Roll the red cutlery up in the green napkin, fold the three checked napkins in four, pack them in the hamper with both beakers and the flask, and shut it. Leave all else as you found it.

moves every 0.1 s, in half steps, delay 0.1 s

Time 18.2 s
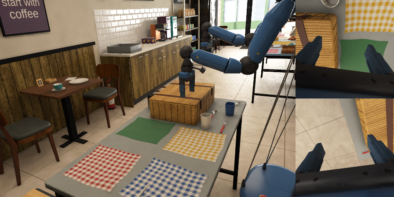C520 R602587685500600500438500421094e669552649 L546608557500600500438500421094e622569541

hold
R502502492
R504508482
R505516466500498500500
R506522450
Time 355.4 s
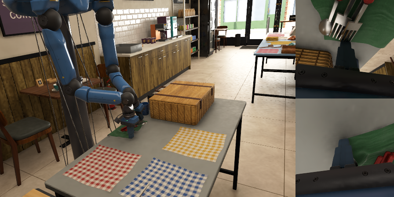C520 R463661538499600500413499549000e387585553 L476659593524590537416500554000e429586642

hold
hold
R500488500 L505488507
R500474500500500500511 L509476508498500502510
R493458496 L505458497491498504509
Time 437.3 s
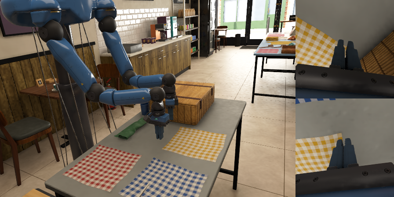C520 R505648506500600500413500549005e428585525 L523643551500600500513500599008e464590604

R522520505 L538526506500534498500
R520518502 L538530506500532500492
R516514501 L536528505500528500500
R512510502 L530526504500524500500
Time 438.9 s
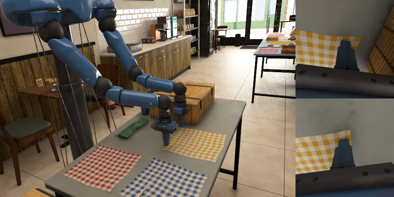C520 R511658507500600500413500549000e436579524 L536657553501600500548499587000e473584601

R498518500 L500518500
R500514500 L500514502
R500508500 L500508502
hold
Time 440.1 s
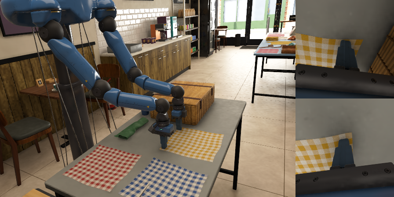C520 R507661507500600500413500549000e431583525 L532661554501600500548500587000e469587602

R456504505 L458502503
R456504505 L458502503
R456504503 L458502505
R456504503 L460502506
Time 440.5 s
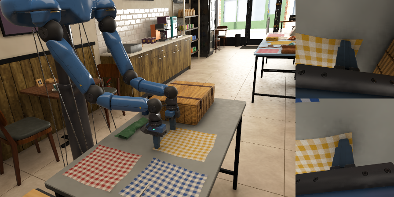C520 R498661508500600500413500549000e421589527 L523661555501600500548499587000e462591606

R456504505 L458502503
R456504505 L458502503
R456502505 L458502503
R456502503 L458504503
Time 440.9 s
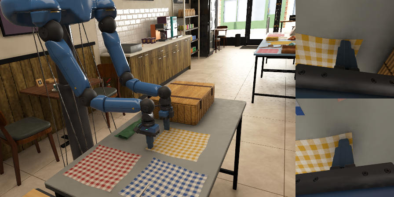C520 R489661509500600500413500549000e412594529 L514661556501600500548499587000e455594610

R458504503 L458504505
R458504505 L458504505
R458502505 L458504505
R456502505 L458504505
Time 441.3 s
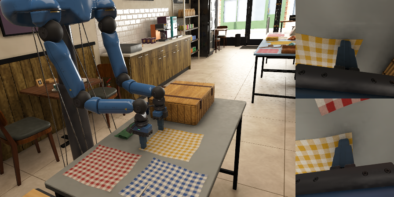C520 R480661510500600500413500549000e403597531 L505661556501600500548499587000e449597614

R458502503 L460504504
R465502503 L464504505
R471502502 L471504504
R483502503 L483504503
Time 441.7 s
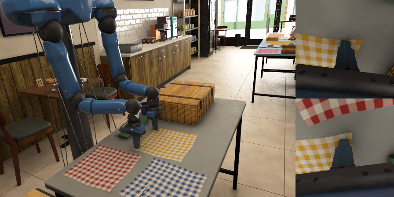C520 R471661511500600500413500549000e394599533 L496661557501600500548499587000e443598618

R494502501
hold
hold
R500498500 L500490500500506500510
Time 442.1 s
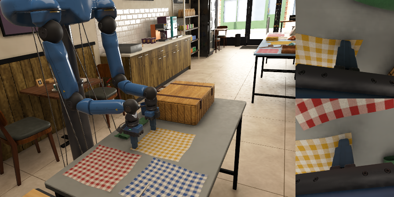C520 R470661511500600500413500549000e393599533 L495661558501600500548499587000e443599619

R500494500500500500510 L500478500500514500500
R500490500500500500507 L507472495500522500500
R500484500500500500509 L511474494500528500512
R500480498 L518482494500532500500
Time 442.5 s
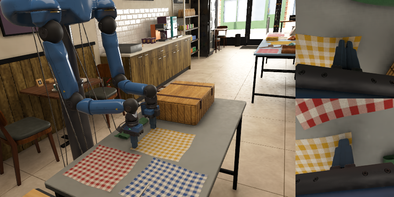C520 R470660511500600500413500549000e393599533 L496657557501600500559500581012e443598618

R505480497500500500511 L520492492500534500503
R512484492 L522496490500534500500
R519486488500500500515 L522496490500534500500
R524492485 L521498490500532500500
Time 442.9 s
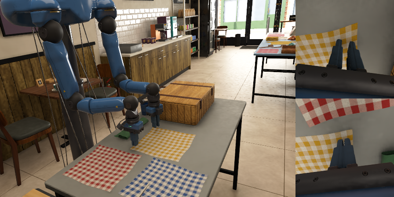C520 R471656510500600500413500549010e394599533 L499655556501600500576500565015e446598616

R526494481500498500504 L521498490500532500505
R526496481 L522496492500534500500
R528496481500500500503 L522496492500534500503
R528496481 L522496490500534498500
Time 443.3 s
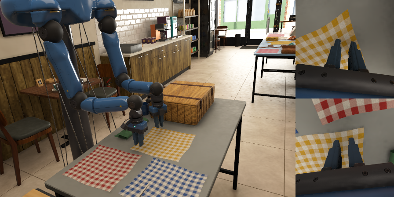C520 R476655506500600500413500548019e400597530 L504655554500600500590500543020e449596612

R527494479500498500504 L520496492500534498500
R527494479 L520496492500532500500
R528496481500500500504 L520496492500532500505
R528496481 L522496490500534500500
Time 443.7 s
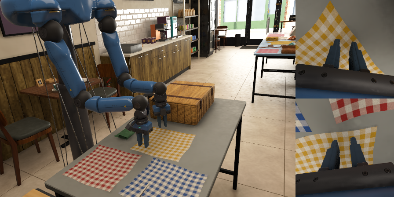C520 R483654502500600500412499548026e407595528 L509654552501600500598499519023e453595610

R526494481500500500503 L522496490500534500500
R524496483 L522496490500534500500
R524498485498498500500 L521496490500534498505
R521500486 L520496492500532498500
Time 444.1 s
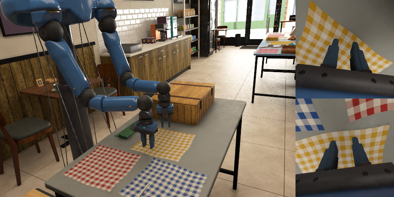C520 R489653497499600500412499548033e415592524 L515653549500600499599499489033e458592606

R515502487 L522498492500532500500
R512504490 L522502494500534500500
R509506494 L522504494500534500500
R507506495 L519508496500526500500
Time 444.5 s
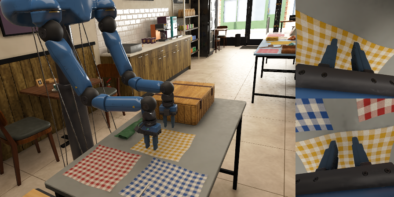C520 R492654495499600500412500547033e418590523 L519653548501600499594499467033e461591604

R505504495 L515506497500518500500
L506504499500510500500
hold
hold
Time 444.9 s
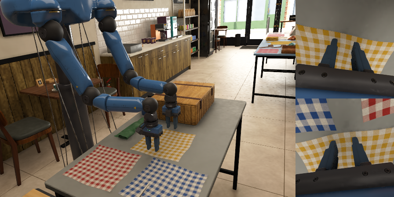C520 R494655494499600500412500547033e419590522 L522655547500600500588500453033e463589602

hold
R500508500 L500508500
R500518500 L500518500
R500522500 L500522500
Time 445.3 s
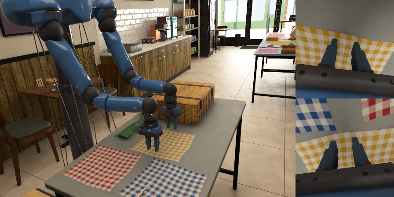C520 R494656494499600500412500547033e420589522 L522656547500600499588499453033e464589602

R498522502 L500522500
R498522502 L500522500
R500518500 L500518500
R500510500 L500510500
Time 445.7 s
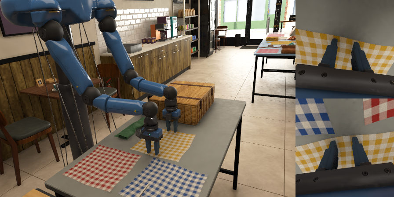C520 R493661494499600500412500547033e420589522 L522660547500600499588499453033e464589601

hold
hold
hold
R498504500502500500496 L498502500500500500496
hold
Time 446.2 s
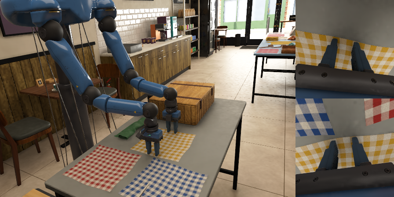C520 R494661494500600499412500547033e420589522 L522661547500600499588499453033e464588601

R498504502
hold
R498504502500500500497 L500502500500500500497
hold
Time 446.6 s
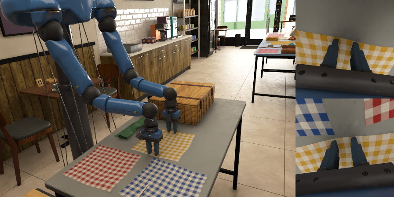C520 R494661494500600500412500547029e420589522 L522661547500600499588499453029e464589601

R498504500500500500497 L500502502500500500497
hold
R498504502
L498502500
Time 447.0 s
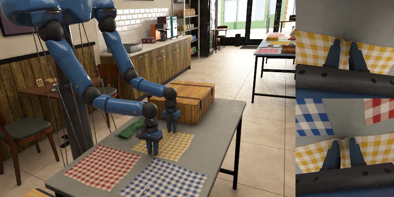C520 R493661494500600500412500547023e420589522 L522661547500600499588499453023e464589601

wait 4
R498504500500500500495 L500502502500500500495
R498504502
L498502502500500500495
hold
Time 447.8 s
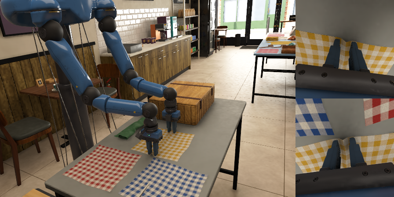C520 R493661494500600500412500547023e419590522 L522661547501600499588499453021e464589601

L500502500500500500497
R498504500500500500497
hold
L500502500500500500509
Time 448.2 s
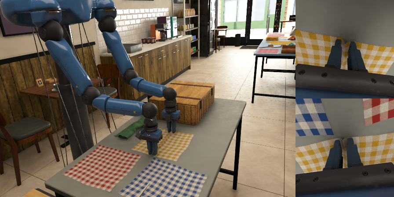C520 R493661494500600500412500547015e419590522 L521661547501600499588499453018e464589601

hold
hold
R498504500500500502497 L500502500500500500497
hold
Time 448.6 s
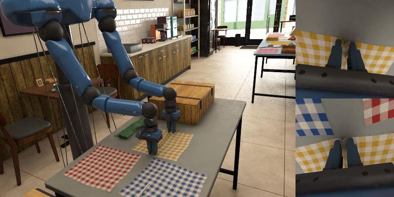C520 R493661494500600500412500547015e419590522 L521661547501600499588499453017e464589602

R498504502
L500502502500500500497
hold
L500502500502500500503
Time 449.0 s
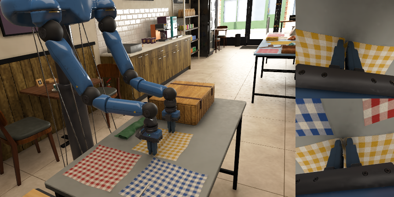C520 R493661494500600499412500547012e419590522 L521661547501600499588499453009e464589602

hold
L500502500500500500500
R498504500502500500500
hold
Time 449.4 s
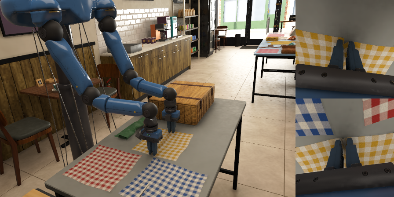C520 R493661494500600499412500547012e419590522 L521661547501600500588499453012e464589601

hold
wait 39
R498504502500500500494 L500502502500500500494
R496504501500500500494 L498502502500500500494
R496504501500500500494 L498502502500500500494
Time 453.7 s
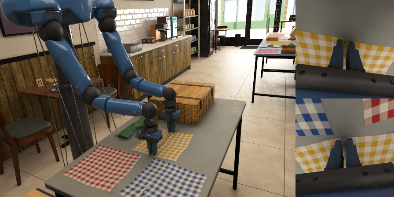C520 R493661494500600500412500547012e419590522 L521661547501600500588499453012e464589602

R496504501
R496504501500500502495 L500502502500500500495
hold
hold
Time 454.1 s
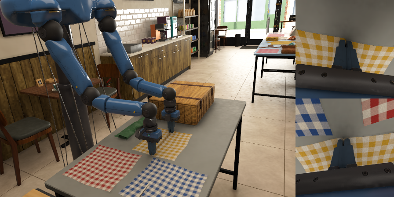C520 R493661495500600500412500547002e419590522 L521661548501600499588499453002e463589602

L500502500500500500495
hold
hold
R498490502500500498500 L500490502500500498500
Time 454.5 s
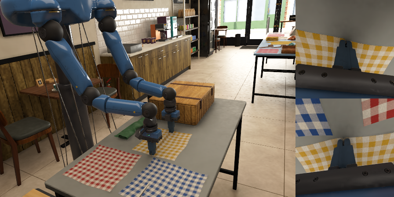C520 R493661495500600500412500547002e419590522 L521661547501600499588499453002e463589602

R498476502498500498500 L500476502498500498500
R498462500497500495500 L500462500497500495500
R500454500497500493500 L500452502497500493500
R500452500497500493500 L498450502497500493500
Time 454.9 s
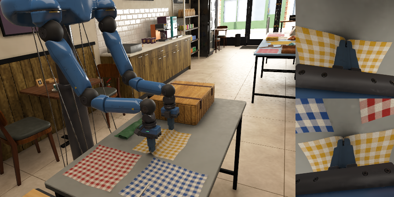C520 R493654495504600498412504547002e416592524 L521654548505600497588495453002e460591604

R500452500495500493500 L498452502497498493500
R502452498495500493500 L500452500497498493500
R502452498495498493500 L500452500496498491500
R504452499494498491500 L500454502494498489500
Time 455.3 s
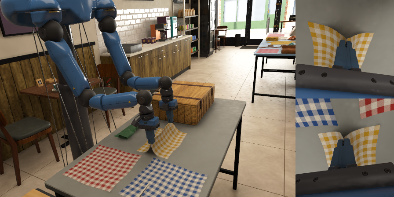C520 R493645495509600495412510547002e413593525 L521644548509599495588489454002e458592606

R506452499494496489500 L499452504494498489500
R510452500495494487500 L499452506495494487500
R516456499493490484500 L498454508495490485500
R529462500495484487500 L497460516495484487500
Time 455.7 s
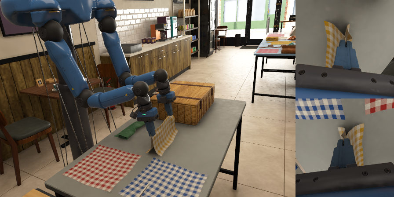C520 R495634495518598492412520542002e411594526 L521634549519598491588479458002e455594609

R542470503497478487500 L495470522495476487500
R550480506496474489500 L495480523496472489500
R549490508498472491500 L495488525498472491500
R551494509498470491500 L495496525499472494500
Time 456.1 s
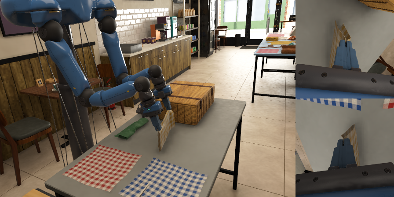C520 R504628495528596493408529526002e414593525 L519627553530595492592469475002e450596612

R552498513499470494500 L493498523499470494500
R552500513499470494500 L492500521501470496500
R554500515499470494500 L492502519501470496500
R554500517499472494500 L492502517499470496500
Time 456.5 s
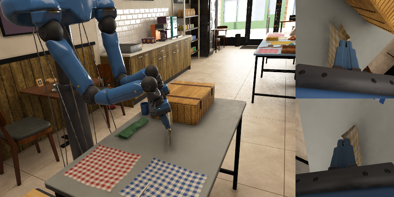C520 R516628498534594499406534504002e421589523 L518627558535594499594465497002e447597615

R551498519499472496500 L492502517499472496500
R541498517499476496500 L493502513501476496500
R530498512499484496500 L496500509501482496500
R515500507500492498500
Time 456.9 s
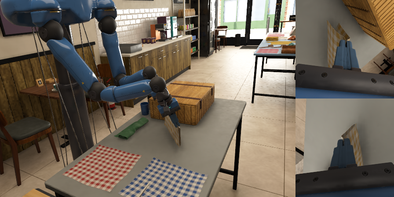C520 R526628502536593506408537485002e429584522 L517628561537593506591462515002e445598616

L498500502500498500500
hold
hold
hold
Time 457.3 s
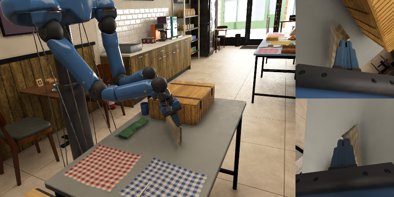C520 R527628503536593507409537484002e430583522 L516628562538592507591462517002e445598616

hold
hold
hold
hold
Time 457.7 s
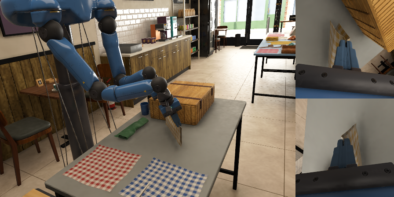C520 R527628503536593507409537484002e430583522 L516628562538592507591462517002e445598616

hold
hold
hold
hold
R490504498500498498500 L490504498500500498500
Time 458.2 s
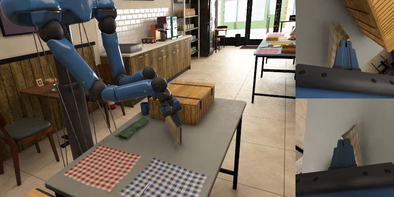C520 R527628503536593507409537484002e430583522 L516628562538592507591462517002e445598616

R480510496501498494500 L480510496501500496500
R475514495502500492500 L474514497501500494500
R473514494502500492500 L472514496502498492500
R471516494500500492500 L471516494502500492500
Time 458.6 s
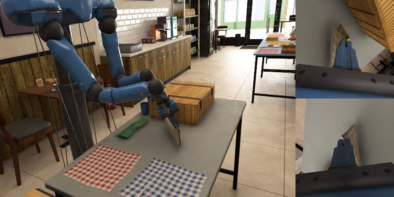C520 R524630502539592508410540483002e425586522 L513630561540591507590459517002e443598617

R471516494500500492500 L473516494502500492500
R473518494502500492500 L472518496500500490500
R472520496502500490500 L472520496500500490500
R470520496502500490500 L470520496502500490500
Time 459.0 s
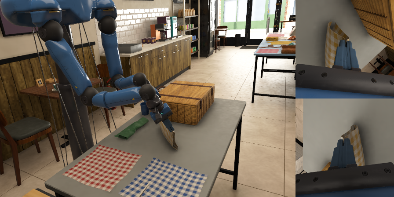C520 R517634500546588509413547484002e414592524 L506634560547588508586452517002e437599622

R471520494502500488500 L471522494502500490500
R471524494502500488500 L471524494502500488500
R471526494503500486500 L470526496503500486500
R473528494501500486500 L472526496503500486500
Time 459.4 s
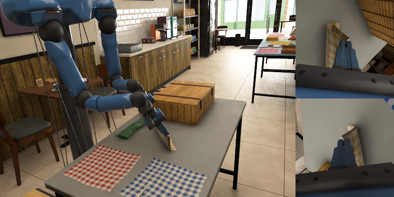C520 R511639499552585510417553485002e407595525 L500639558553584510583446516002e435600624

R472528496501500486500 L473528494503500486500
R473528494503500486500 L473528494503500486500
R473528494503500486500 L473528494503500486500
R471528494503502486500 L472528496503500486500
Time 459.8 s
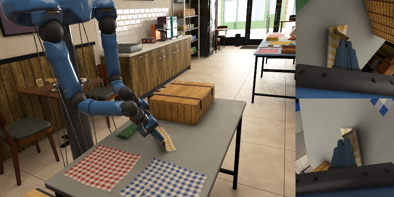C520 R505645498561578512423562485002e398598528 L494645557562577512576437514002e433600627

R471528494503502486500 L472528496501500486500
R472528496501500486500 L473528494501500488500
R472528496501500486500 L473528494502500488500
R473528494503500486500 L472528496503500486500
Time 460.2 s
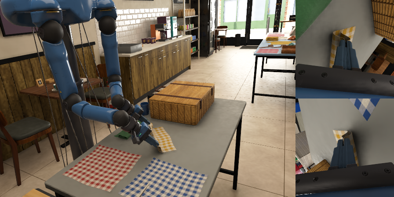C520 R498652497570570513431571487002e389599531 L487652556571569513568428513002e433600626

R473528494503500486500 L473528494503500486500
R477524495502500488500 L475524495502500488500
R480518496502500490500 L480518496502498492500
R488510498 L490510498501500496500
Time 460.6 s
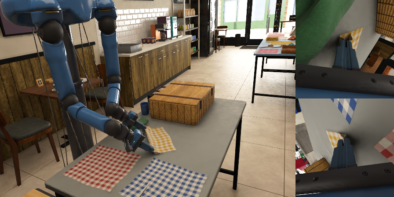C520 R493657496576564514437577489002e385600533 L482657555577562514561422512002e432600624

hold
hold
hold
hold
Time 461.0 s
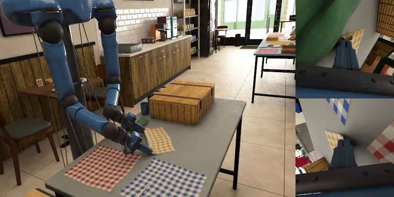C520 R491659496577562514439578489002e385600533 L481659555578561514560421512002e432600623

R500496500500500498511 L500498500500500500511
R500494500 L500494500
R500494500500500500500 L500494502
L500496502
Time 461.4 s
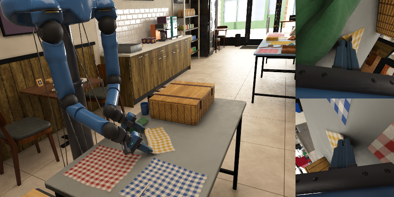C520 R491658496578562514439579489002e384600533 L481658555578561514560421512008e432600623

R500496502 L500496500
R500494502500500502500 L498494498500500502500
R494490499498500510500 L492490498498500510500
R486484497496500518500 L486484497496500518500
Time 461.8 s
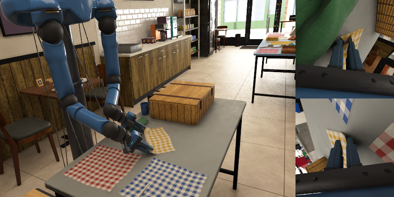C520 R491657496577562514439578489013e384600534 L481657555578562514560421512013e432600623

R482478500497500524500 L484478497497502524500
R481476502499504526503 L488474498496506528504
R483472505500510527500 L500472498498512528500
R483472511504514528506 L511472498499518526506
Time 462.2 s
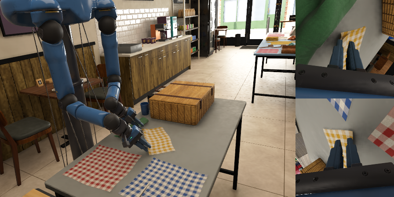C520 R488653496566574512427567488013e384600534 L478653554566574511573433512013e432600627

R485472513507518526500 L515472499499522524500
R486470516507520526500 L517472497499524524508
R486470516509520524503 L521474498501524523500
R486474516510522522505 L521474496501524523503
